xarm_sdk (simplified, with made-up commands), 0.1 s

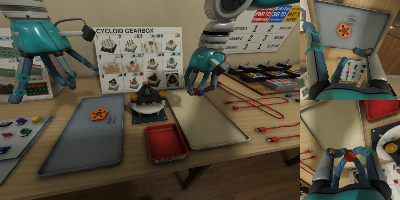R 409 -210 108, 0 1 -100, 89 46 1, 21, tips 0 -17 123, 17 0 122, 0 18 123, -19 0 122. L 426 156 160, -1 0 -100, -61 -79 0, 22, tips 0 18 123, 92 0 112, 0 -18 123, -91 0 113. Base. Head -10 38. Camera 162 -15 286, 77 -14 -62, -18 -98 0
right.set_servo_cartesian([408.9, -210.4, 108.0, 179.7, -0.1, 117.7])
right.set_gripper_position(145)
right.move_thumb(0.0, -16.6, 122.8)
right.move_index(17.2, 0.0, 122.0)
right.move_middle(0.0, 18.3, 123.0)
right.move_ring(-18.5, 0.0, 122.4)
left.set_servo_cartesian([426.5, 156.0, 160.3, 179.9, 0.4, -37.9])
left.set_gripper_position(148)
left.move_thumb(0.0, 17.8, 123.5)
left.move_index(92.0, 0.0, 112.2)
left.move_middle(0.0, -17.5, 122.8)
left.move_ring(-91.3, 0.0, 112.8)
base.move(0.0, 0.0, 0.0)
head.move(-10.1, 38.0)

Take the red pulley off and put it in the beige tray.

right.set_servo_cartesian([396.9, -250.7, 82.1, 179.7, -0.2, 115.5])
right.set_gripper_position(46)
right.move_thumb(0.0, -3.3, 115.9)
right.move_index(0.9, 0.0, 113.0)
right.move_middle(0.0, -1.6, 112.7)
right.move_ring(-0.2, 0.0, 112.4)
left.set_servo_cartesian([426.6, 156.0, 160.5, 180.0, 0.3, -37.9])
left.move_index(95.9, 0.0, 108.3)
left.move_middle(0.0, -16.8, 122.7)
left.move_ring(-95.1, 0.0, 109.2)
